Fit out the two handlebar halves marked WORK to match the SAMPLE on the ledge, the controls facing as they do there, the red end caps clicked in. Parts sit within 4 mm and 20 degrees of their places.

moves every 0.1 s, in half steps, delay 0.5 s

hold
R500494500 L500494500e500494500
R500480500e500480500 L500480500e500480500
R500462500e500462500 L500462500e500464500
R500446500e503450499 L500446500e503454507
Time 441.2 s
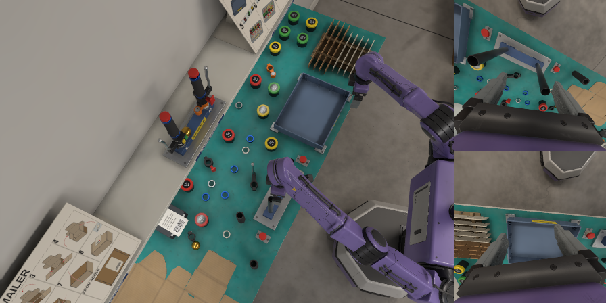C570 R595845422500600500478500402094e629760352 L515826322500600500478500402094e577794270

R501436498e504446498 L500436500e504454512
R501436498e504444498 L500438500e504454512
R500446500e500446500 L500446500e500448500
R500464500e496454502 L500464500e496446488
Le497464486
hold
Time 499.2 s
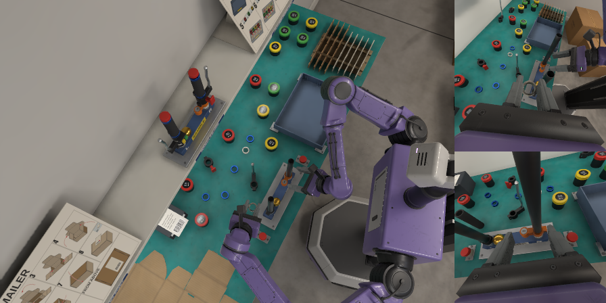C570 R532858341433565535546500589054e564778393 L495822309526565572594500467030e535797207

R458380502498464499500
R454396513498458499500
R451416523500456500500 L499500502
R450440532500454500500
R453460536500454500500
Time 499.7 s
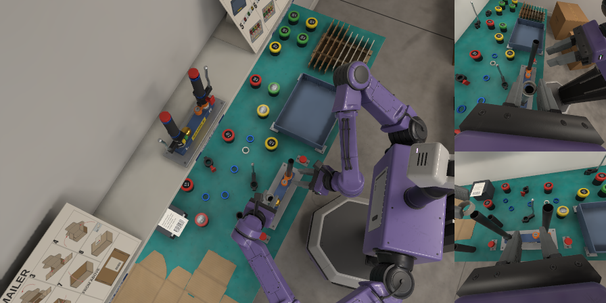C570 R532831334431567527536500593038e574768399 L508821316536564568588500453030e534796209

R453478539500454500500
R457492541499454502500
R458506542499454502500
R460514543499454502500
R462526544499454502500
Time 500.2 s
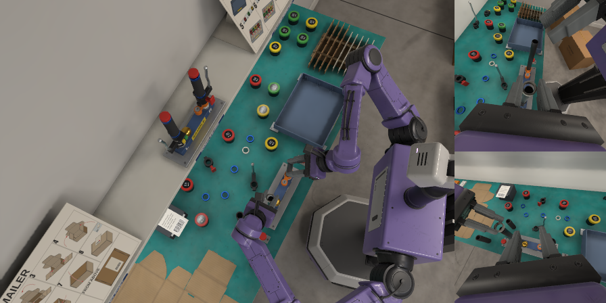C570 R522809337427568505506500600038e585772415 L508822316537564567588500452030e534796209

R463534545499454502500
R464544544499454502500
R466550542499456502500
R469558537499456502500
R471560534499458502500
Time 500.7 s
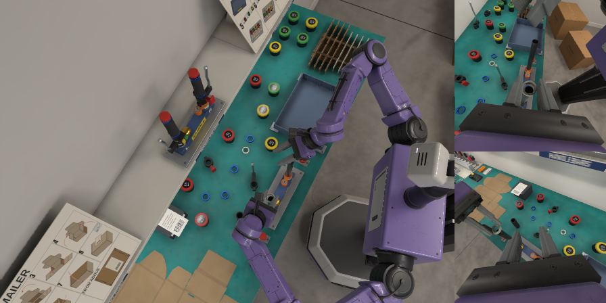C570 R513808346430568479472500596038e594785428 L508822316537564567588500452030e534796209

R473564530499458502500
R474566529499460502500
R476572525499460502500
R478576524499460502500
R477582521499460502500
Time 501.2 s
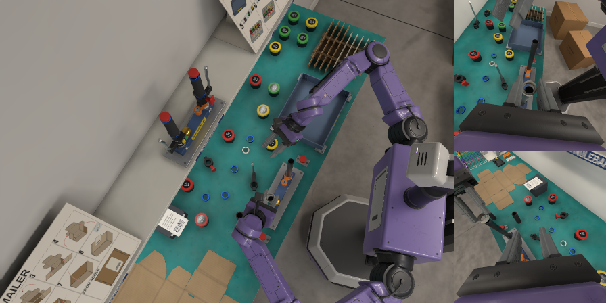C570 R505817355440567456441500581038e600796433 L508822316537564567588500452030e534796209

R477586516499460502500
R478594512499458502500
R478600507499456502500
R477608502499456502500
R477612495499456502500
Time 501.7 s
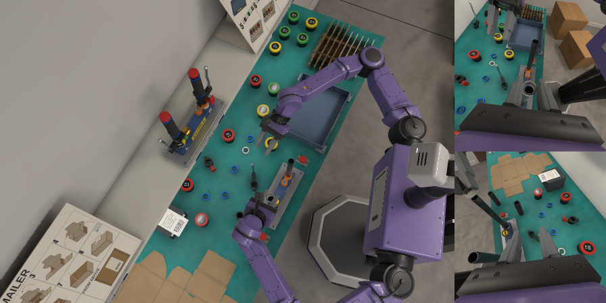C570 R500832361456566440419500559038e597804434 L508822316537564567588500452030e534796209

R480612487499456502500
R481604481499458502500
R489582481500464500500
R492558483500474500500
R497532491500484500500
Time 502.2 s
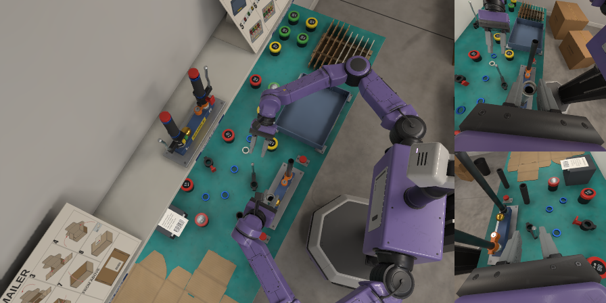C570 R495853364477565428405500531038e587812429 L508822316537564567588500452030e534796209

R499516494500490500500
R500506500
hold
hold
hold
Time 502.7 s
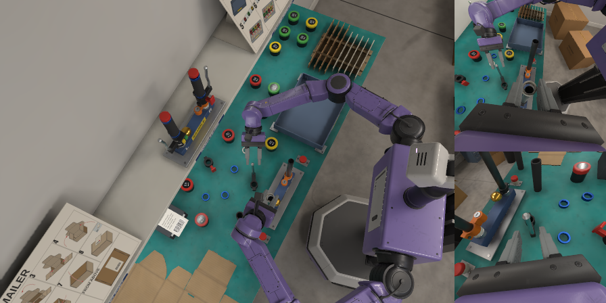C570 R491873360499564424400500502038e573821416 L508822316537564567588500452030e534796209

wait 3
R499506483 L503506499
R500516467501502503500 L504512498
R502534449 L504518498
R501548448500502500500 L502522497
R500554460 L501528498
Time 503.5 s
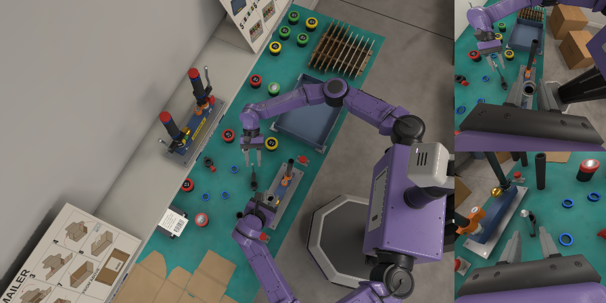C570 R491875360502564424400500498038e571821414 L508822316537564567588500452030e534796209

R499550476 L500536500
R501536491 L500556500
R499522497 L500576500
L501594498
R500504500500500500463 L500604500
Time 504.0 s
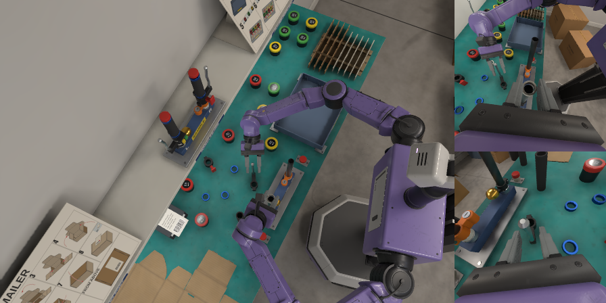C570 R491880353501565424400499498038e570824412 L509824315537564567588500452030e534797209

L500608500
L501608498
L500606500
R500496500 L501600498
R500486500 L500586500
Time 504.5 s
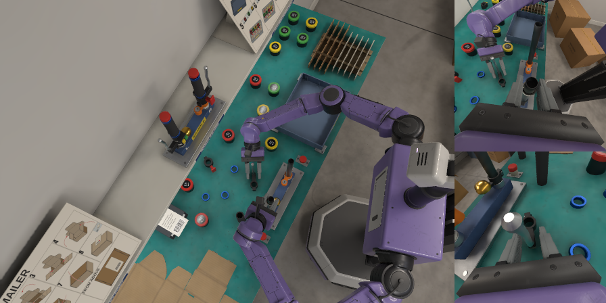C570 R491887350501564423400500499038e569828409 L509837316537564567588500452030e534802208

R500470500 L501568498
R504446501500502500500 L500548500
R511426502500504500500 L501532498
R516404505499508502500 L500520500
R522390507500508500500
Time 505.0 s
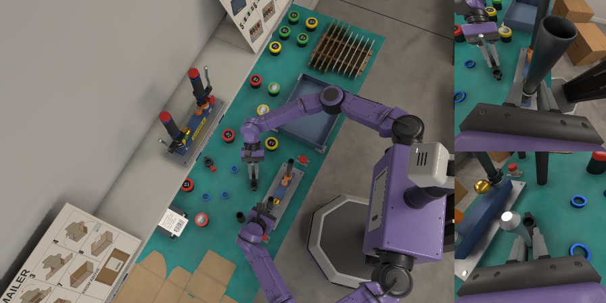C570 R491887350501564423400500498015e569828409 L509860316537564567588499452030e533811209

R526380507500510500500
R531376508500510500500 L501500498499500502512
R533378507498510499500
R537378510498512499500
R539380509498512499500 L497492493
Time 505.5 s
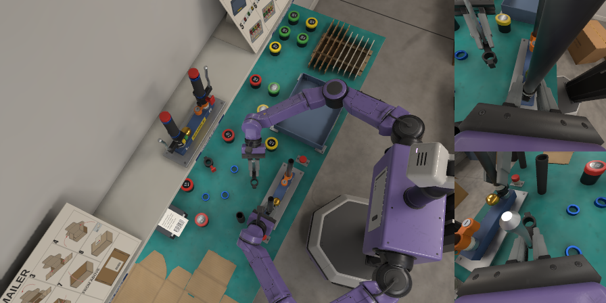C570 R492876350499565424400500501015e572822414 L509871316537564567588500452030e533815210

R544380509498514499500 L493484486
R551384509498516499500 L488470475
R559390508500520500500 L483460467500496500500
R573402509500524500500 L482440457500488500500
R586418508500528500500 L487424451500480500520
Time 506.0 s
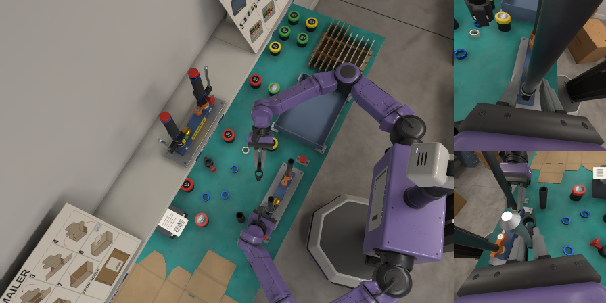C570 R498850352492565424400499509015e581812424 L509872315536565567588500452042e533815210

R595446507498532499500 L498404448500470500500
R598476504498534499500 L513390451500464500500
R583498501498530499500 L528382461500462500500
R562510500500524500500 L541382470501462498500
R536512500 L552386479501462498500
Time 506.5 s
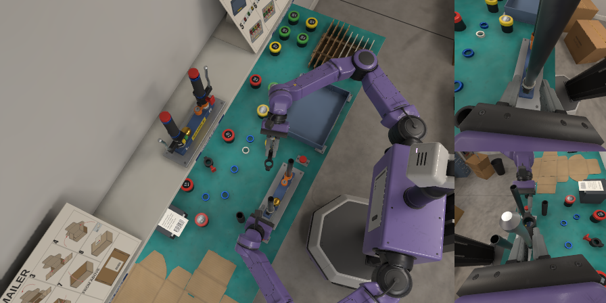C570 R510826354482565426403499523015e594803432 L506865310535565568589500455042e535812206

R514510500501508498500 L558392485501460498500
L559402493500462500500
L554414497500464500500
L542436501500468500500
L528458501503474499500
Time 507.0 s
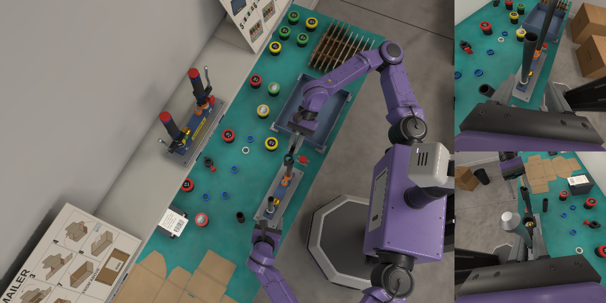C570 R528819355465564432411499545015e615803438 L509842300516565575598500479062e549805191

L515478503501484498500
R500500500 L506490499501492498500
hold
hold
hold
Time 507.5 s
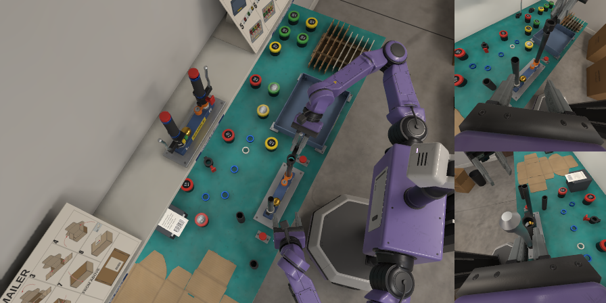C570 R530821355463565433412500548015e618803438 L520821298494565576600500507062e561802183

R502506501497500501500
R500512500497498501500
R500518500
R500522500
R500528500
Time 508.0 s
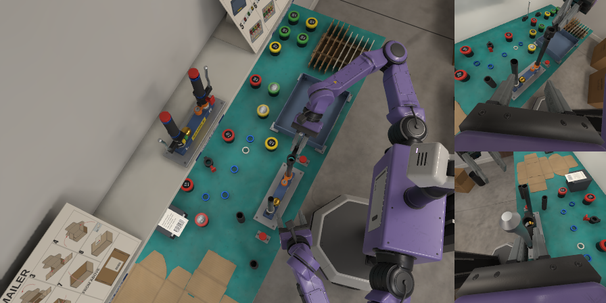C570 R530821355463565433412500548015e618803438 L522819298489564576599500515062e562802182

R500536500
R502548501
R502560501
R502568501
R500570500
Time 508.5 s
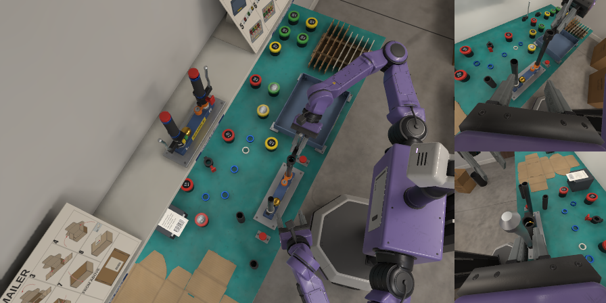C570 R530824355464564432412500547015e618804438 L522819298489564576599500515062e562802182

R500572500
R500572500
R500572500
R502570501
R502572501
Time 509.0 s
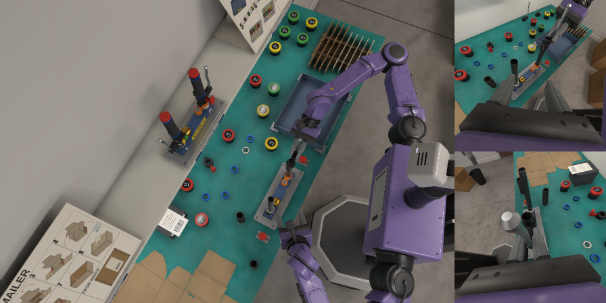C570 R530836355464564432412500547015e620806439 L522819298489564576599500515062e562802182

R500570500
R500566500
R500560500
R502548501e498518499
R500536500
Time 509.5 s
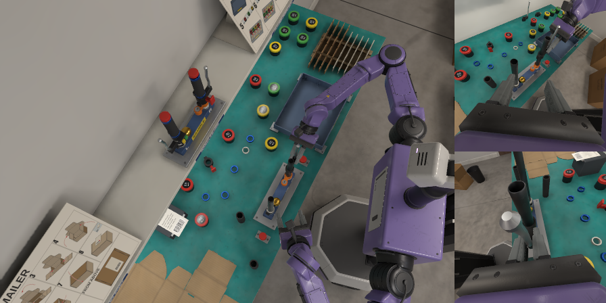C570 R530852355464564432412500547015e620809439 L522819298489564576599500515062e562802182

R500522500
R500510500
hold
R500500500500500500511
hold
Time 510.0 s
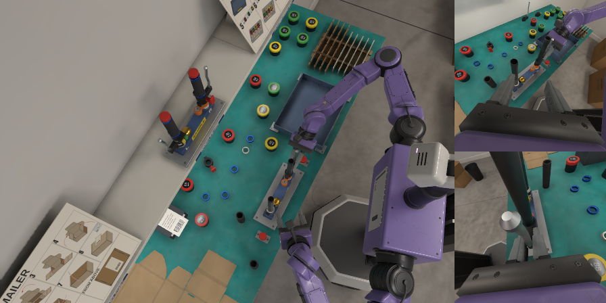C570 R530865355464564432412500547015e618812439 L522819298489564576599500515062e562802182

hold
hold
R502498501
R505496508
R511492517
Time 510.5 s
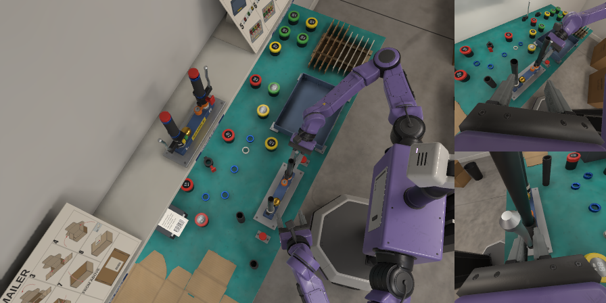C570 R530867355464564432412500547026e618814438 L522819298489564576599500515062e562802182

R516486527
R519482534500502500500
R521482545500504500500
R521484556500510500500
R513494568501520498500
R499504575501530498507
R479514580503538499500
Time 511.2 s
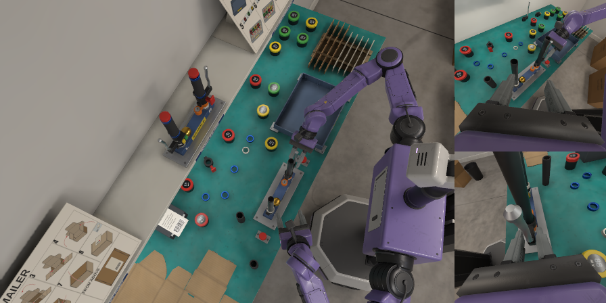C570 R531866357464564432412500548026e621813439 L522819298489564576599500515062e562802182

R460518576503542499500
R443518570502546497500
R431514562502546497500
R419510555502544497500
R412506548504542498500
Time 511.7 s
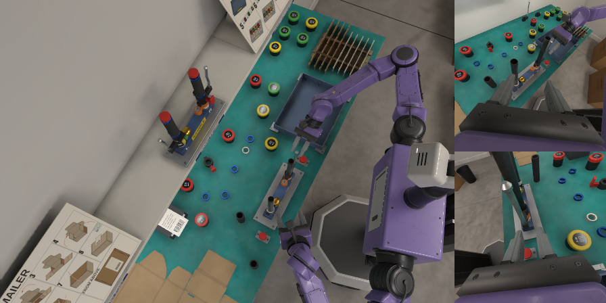C570 R535863370457564437418500557033e633811438 L522819298489564576599500515062e562802182

R405504543504542498500
R400500540503544499500
R397498538501544498500
R396496535501544498500e417512492
R405496529501544498500
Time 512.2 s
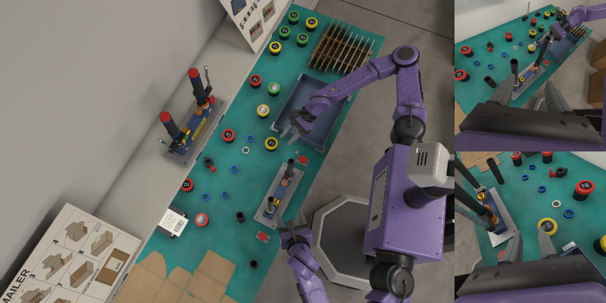C570 R523867385440566455440501580033e632811438 L522819298489564576599500515062e562802182

R420498524501542498500
R443498518501536498500
R464498512503528499500
R480498506502518501500
R491498503502510501500
